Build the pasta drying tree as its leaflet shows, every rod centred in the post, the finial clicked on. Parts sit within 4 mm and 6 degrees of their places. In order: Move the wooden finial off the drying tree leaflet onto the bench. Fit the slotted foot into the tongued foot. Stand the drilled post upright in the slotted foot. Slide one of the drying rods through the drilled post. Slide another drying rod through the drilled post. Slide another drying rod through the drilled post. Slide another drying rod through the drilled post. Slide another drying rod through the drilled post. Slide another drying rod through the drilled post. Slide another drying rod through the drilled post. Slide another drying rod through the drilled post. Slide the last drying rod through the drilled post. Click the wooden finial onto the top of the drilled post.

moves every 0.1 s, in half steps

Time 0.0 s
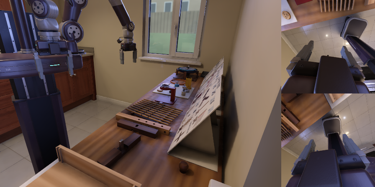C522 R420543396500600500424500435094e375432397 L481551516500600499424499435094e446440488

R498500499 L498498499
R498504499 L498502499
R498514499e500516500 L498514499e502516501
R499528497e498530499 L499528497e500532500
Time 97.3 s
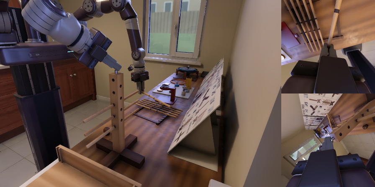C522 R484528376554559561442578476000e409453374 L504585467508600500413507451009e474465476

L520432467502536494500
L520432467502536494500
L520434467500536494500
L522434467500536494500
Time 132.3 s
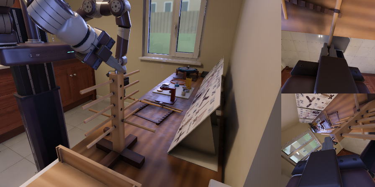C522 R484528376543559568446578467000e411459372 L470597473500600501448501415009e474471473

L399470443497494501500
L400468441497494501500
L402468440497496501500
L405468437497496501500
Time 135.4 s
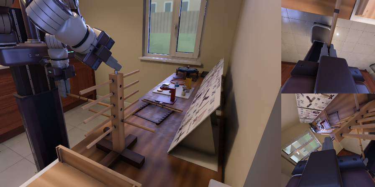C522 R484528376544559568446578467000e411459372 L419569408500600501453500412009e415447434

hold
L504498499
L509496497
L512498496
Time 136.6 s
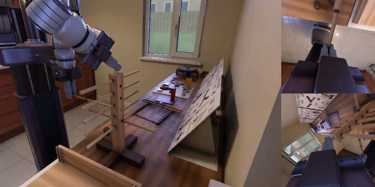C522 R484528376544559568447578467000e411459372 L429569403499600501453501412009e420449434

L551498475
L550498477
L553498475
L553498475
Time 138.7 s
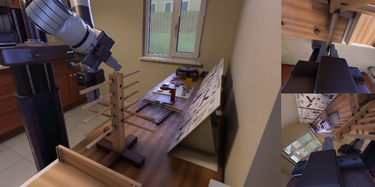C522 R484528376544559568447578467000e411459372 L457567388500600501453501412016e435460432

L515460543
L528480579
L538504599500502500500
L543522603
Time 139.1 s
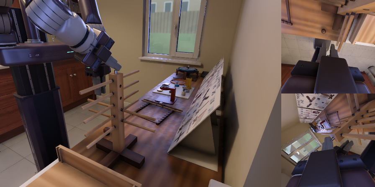C522 R484528376544559568447578467000e411459372 L462562401500600501452500412016e439451439

L545536599502502501500
L545544597502504501500
L547550598
L547548598501504498500
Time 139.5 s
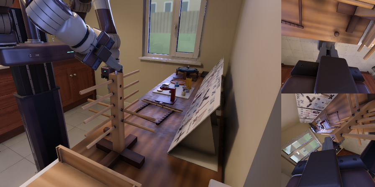C522 R484528376544559568447578467000e411459372 L472571421499600501450500413016e449452447

L547548598
L547548598500504500500
L548548596
L548548596501504498500
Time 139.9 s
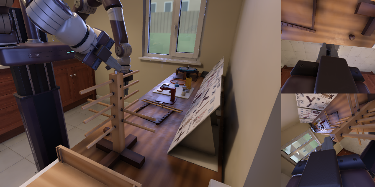C522 R484528376544559568447578467000e411459372 L482581441499600500448499414016e461458457

L548548596
L546548596503504499500
L546548596
L548548596501504498500
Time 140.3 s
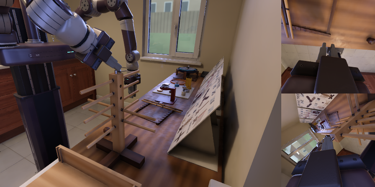C522 R484528376544559568447578467000e411459372 L493592463499600500446500416016e474470473

L548548596
L548546596501504498500
L548546596
L547546594503502499500
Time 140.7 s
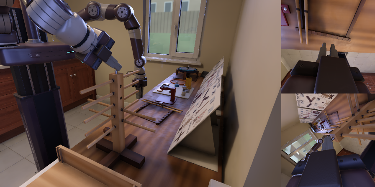C522 R484528376544559568446578467000e411459372 L502601481499600500444499417016e479477485

L542544588503502499500
L536538575503504499500
L529528558
L520520542
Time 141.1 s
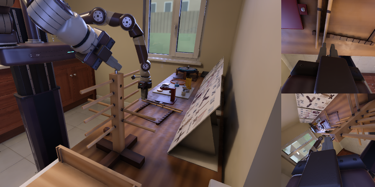C522 R484528376544559568446578467000e411459372 L510609496498600500442499418016e482488497

L509508522
hold
L500498500
hold
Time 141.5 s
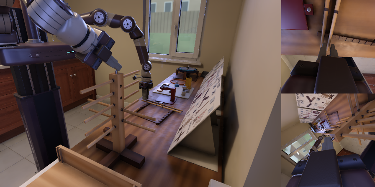C522 R484528376544559568446578467000e411459372 L511610499499600501442500418016e482489499

L499500497
L499508497
L497516495
L497522495
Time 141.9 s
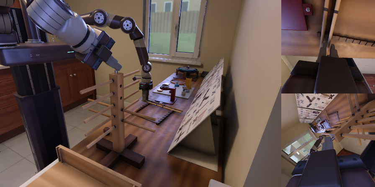C522 R484528376544559568446578467000e411459372 L511612499499600501442500418016e482491498

L499524497
L498524499
L498520499
L498510499
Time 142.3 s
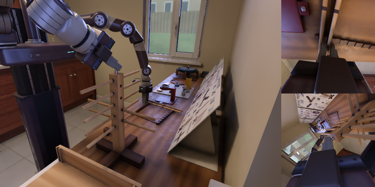C522 R484528376544559568446578467000e411459372 L511617498499600501442500418016e482496498

hold
L500498500
hold
L498498499498500499484
hold
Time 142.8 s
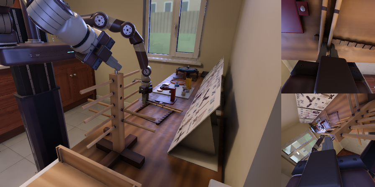C522 R484528376544559568446578467000e411459372 L511618498499600500442500418009e482497498

hold
hold
L500494500
L498474499
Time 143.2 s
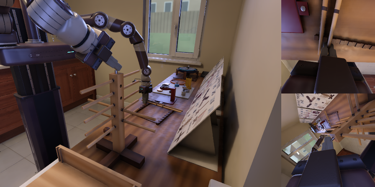C522 R484528376544559568446578467000e411459372 L511616498500600500442500418009e482495498

L491454495
L465444480
L437444462502498501500
L416450449502496501500
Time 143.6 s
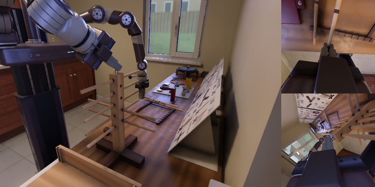C522 R484528376544559568446578467000e411459372 L502606493500600501443501418009e481484495

L407460444499494502500
Re504508501 L403464442e487450449
Re502510501 L404464440499494502500e486454442
Re502510501 L403466442499494502500e479460436
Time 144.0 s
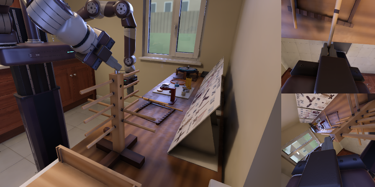C522 R484528376544559568446578467000e411459372 L483598481500600500447500415009e477472485

L403466444501494503500
L405464443499496502500
L403464442497496501500
L403466444497494501500
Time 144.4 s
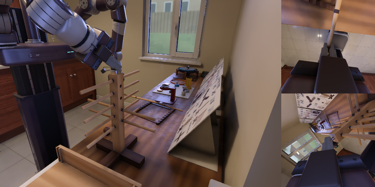C522 R484528376544559568446578467000e411460372 L463590470500600501450501414009e469464470

L403464442
L408464440499496502500
L410462434499496502500
L419460428497496503500
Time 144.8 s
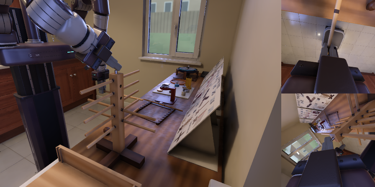C522 R484528376544559568446578467000e411460372 L445583457501600501453502412009e453457452

L427456423
L435454417
L443454411
L450454409499498502500
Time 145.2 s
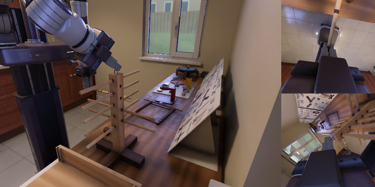C522 R484528376544559568446578467000e411460372 L431573440500600500453501412009e432447442

L455454409
L453452406
Re507498498 L452452410e463484498
L455456415
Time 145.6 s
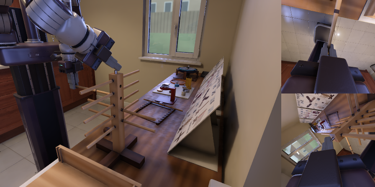C522 R484528376544559568446578467000e411459372 L421562419500600501454501411009e416439441

L460460423
L470470444
L479480461
L490490480
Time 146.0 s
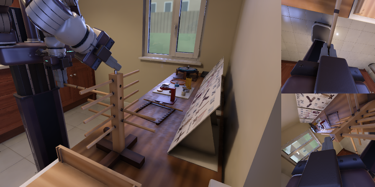C522 R484528376544559568447578467000e411459372 L416558410500600501454501411009e412438440

hold
L500498500
hold
L502498501
L508496494
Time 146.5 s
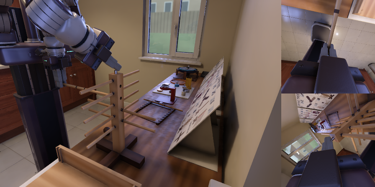C522 R484528376544559568447578467000e411459372 L417558409500600500454500411009e412438440

L514496490
L511496493
L505498497
hold
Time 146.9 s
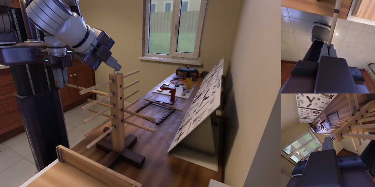C522 R484528376544559568447578467000e411459372 L418557407500600500454500411009e413438440

hold
L504500499
L509500497
L514500496
L513498498
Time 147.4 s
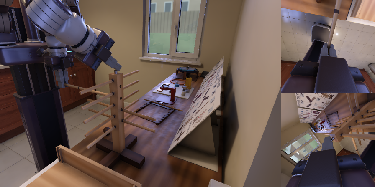C522 R484528376544559568447578467000e411459372 L420558406500600500454500411009e414439439

L507498498
hold
hold
hold
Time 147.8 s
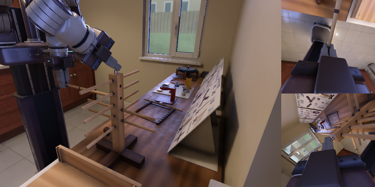C522 R484528376544559568447578467000e411459372 L421558406500600500454500411009e415439439

L519500494
L537500485
L549498479
L552498477
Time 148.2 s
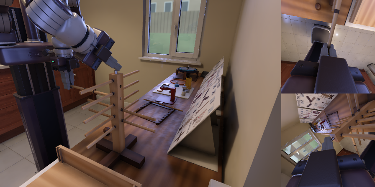C522 R484528376544559568447578467000e411459372 L428558402499600501454500411009e419441438

L550498477501500498500
L550500477
L553500475
L553498475
